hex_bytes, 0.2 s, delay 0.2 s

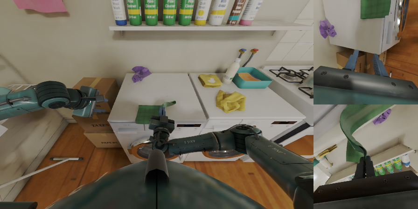R 27 408 372, 5 1 100, -96 -28 5, 4. L -252 351 347, 16 79 59, -21 61 -76, 39. Base. Head 0 45. Camera 1357, 0 71 71, 100 0 0

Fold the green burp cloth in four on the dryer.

8228C082B8037FD635F3C800800800800800800A42800800800800800
